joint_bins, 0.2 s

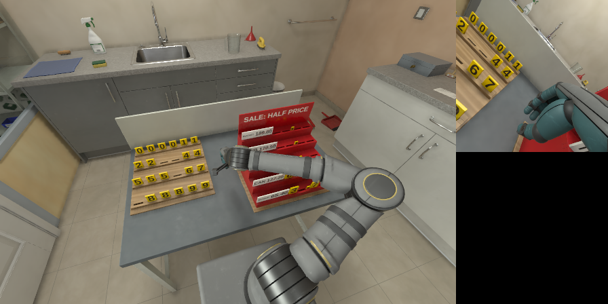R joints 80 67 98 133 -111 58 71, 478 9 143, 15 -1 -99, 99 -2 15, 17, tips 13 25 105, 18 54 106, 3 54 105. Torso joints 508. Base. Head -17 46. Camera 17 135 702, 67 -20 -72, -28 -96 0

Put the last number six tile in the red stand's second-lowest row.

84 131 109 107 112 137 147 53 128 128 128 128 128 128 128 128 128 128 128 128 128 128 128
